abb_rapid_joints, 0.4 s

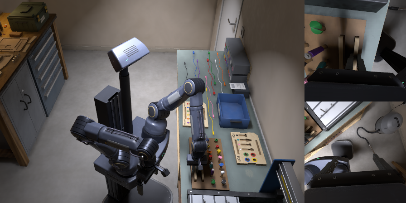R joints -27 -11 -21 97 -24 96 5, 312 -319 357, 0 0 -100, 0 -100 0, 110. L joints -23 42 1 112 -31 38 -12, 395 56 47, 0 0 -100, -88 -48 0, 10. Torso joints 538. Base. Camera 686 -892 1426, -39 64 -66, 85 52 0
T_ROB_R: MoveAbsJ [-27.0,-11.2,-20.8,96.7,-24.0,95.8,4.6], vmax, fine, tool0;
T_ROB_R: g_MoveTo 110.0;
T_ROB_L: MoveAbsJ [-22.7,41.9,0.6,112.0,-30.9,38.2,-11.5], vmax, fine, tool0;
T_ROB_L: g_MoveTo 10.3;
Set_torso [537.6];
Set_base [0.0,0.0,0.0];

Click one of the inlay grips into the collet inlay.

T_ROB_L: MoveAbsJ [-22.7,37.5,2.4,111.2,-28.7,43.6,-13.3], vmax, fine, tool0;
T_ROB_L: g_MoveTo 0.2;
